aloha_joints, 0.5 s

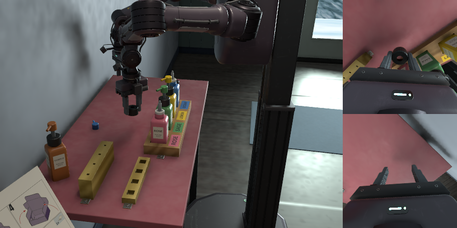R joints 91 43 -122 65 -61 13 -100, 563 -372 70, 0 0 -100, 58 -82 0, 66. L joints 99 29 -117 106 -66 1 116, 439 108 123, 1 0 -100, -76 -65 -1, 43. Torso joints 769. Base. Camera 227 1405 762, 5 -89 -45, -100 -6 1
[1.729, 0.508, -2.043, 1.842, -1.149, 0.019, 2.020, 0.39, 1.588, 0.744, -2.133, 1.129, -1.065, 0.234, -1.744, 0.60, 0.769, 0.000, 0.000, 0.000]

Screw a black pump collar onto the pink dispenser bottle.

[2.029, 0.747, -2.009, 2.219, -1.281, 0.185, 2.620, 0.29, 1.585, 0.741, -2.134, 1.124, -1.062, 0.235, -1.745, 0.60, 0.770, 0.000, 0.000, 0.000]
